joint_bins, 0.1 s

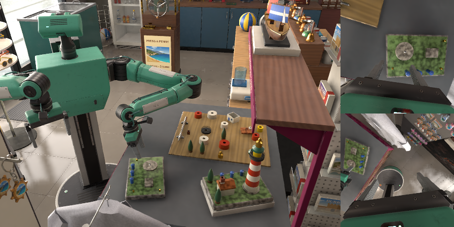R joints 118 35 -98 97 -66 96 -130, 564 -150 341, 0 1 -100, 19 -98 -1, 110. L joints 83 45 -91 126 71 -98 140, 479 196 93, 16 20 -97, 86 -51 4, 74. Torso joints 608. Base. Camera 1501 -85 954, -78 33 -53, 41 91 -2

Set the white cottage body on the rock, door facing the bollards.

128 128 128 128 128 128 128 255 126 143 130 136 128 131 125 171 128 128 128 128
